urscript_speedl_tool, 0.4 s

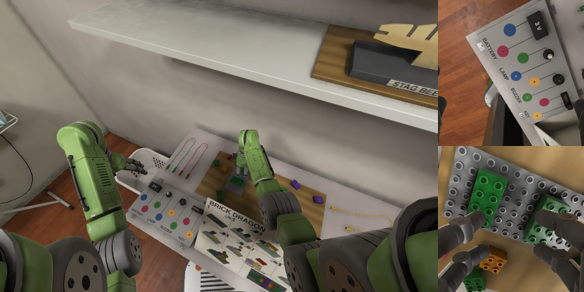R 109 821 440, -5 100 -1, -4 -1 -100, 44, tips 19 -30 146, 18 30 147, -18 30 147, -18 -30 146. L -357 614 286, 0 100 0, 81 0 58, 126, tips 18 74 147, 18 -74 147, -18 -74 147, -18 74 147. Base. Camera 896, 0 81 58, 100 0 0

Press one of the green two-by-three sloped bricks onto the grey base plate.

speedl(in_tool([-0.089, 0.110, 0.004, -0.13, -0.20, -1.49]), a=5) # right
rq_move(165) # right
set_thumb([0.000, 0.000, 0.000]) # right
set_index([0.000, 0.000, 0.000]) # right
set_middle([0.000, 0.000, 0.000]) # right
set_ring([0.000, 0.000, 0.000]) # right
speedl(in_tool([0.000, 0.000, 0.000, 0.00, 0.00, 0.00]), a=5) # left
rq_move(0) # left
set_thumb([0.000, 0.000, 0.000]) # left
set_index([0.000, 0.000, 0.000]) # left
set_middle([0.000, 0.000, 0.000]) # left
set_ring([0.000, 0.000, 0.000]) # left
set_base([0.000, 0.000, 0.000])
